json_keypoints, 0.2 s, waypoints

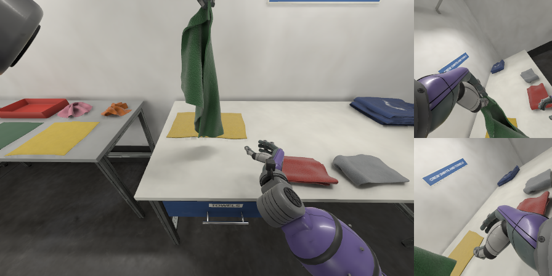R 532 -168 953, 88 40 -26, 42 -91 0, 44, tips 15 17 124, 21 76 126, 4 76 125, -12 77 121. L 630 4 1323, 14 -31 -94, -40 85 -34, 0, tips 16 -43 122, 21 -58 125, 4 -57 125, -13 -52 121. Base. Head 0 40. Camera 182 0 1288, 76 0 -65, 0 -100 0
{"right": {"points": [427.3, -216.3, 984.6, 519.0, -138.8, 953.1, 545.8, -197.0, 953.0], "thumb": [15.3, 17.4, 124.1], "index": [20.7, 76.4, 125.8], "middle": [4.2, 76.4, 125.2], "ring": [-12.5, 76.6, 121.3]}, "left": {"points": [613.3, 40.9, 1435.5, 626.4, 12.3, 1319.3, 634.3, -4.8, 1326.1], "thumb": [15.8, -42.9, 122.3], "index": [20.6, -58.3, 125.5], "middle": [3.8, -56.8, 125.0], "ring": [-12.6, -51.6, 121.4]}, "base": [0.0, 0.0, 0.000], "head": [0.001, 0.701]}

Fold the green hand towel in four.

{"right": {"points": [427.2, -216.3, 984.6, 518.9, -138.6, 953.1, 545.9, -197.1, 953.1], "thumb": [15.5, 16.8, 125.0], "middle": [4.2, 76.8, 125.6], "ring": [-12.5, 76.4, 121.2]}, "left": {"points": [613.2, 41.0, 1435.7, 626.3, 12.3, 1319.5, 634.2, -4.8, 1326.3], "thumb": [16.7, -55.4, 117.1], "index": [20.2, -46.7, 121.0], "middle": [4.2, -51.6, 122.5], "ring": [-12.6, -51.5, 121.4]}, "base": [0.0, -0.1, 0.000]}
